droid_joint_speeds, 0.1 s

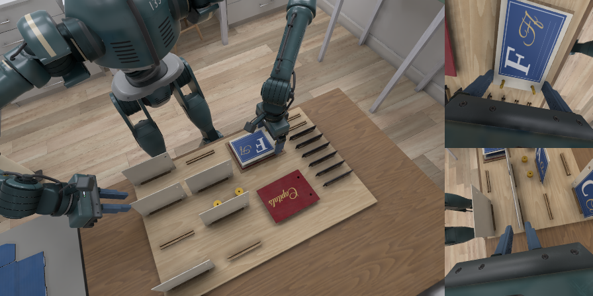R joints 77 78 -79 109 -67 65 -56, 431 -277 132, 15 55 -82, 98 -18 6, 26. L joints 105 35 -124 98 99 -64 136, 472 179 41, 1 0 -100, -98 20 -1, 99. Torso joints 387. Base. Camera 750 -141 700, -45 23 -86, 58 81 -8

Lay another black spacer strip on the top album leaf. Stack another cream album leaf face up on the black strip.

[0.00, 0.00, 0.00, 0.00, 0.01, 0.01, 0.00, 0.76, 0.03, -0.03, -0.07, -0.01, 0.03, 0.05, -0.01, 0.15, -0.003, 0.000, 0.000, 0.00]
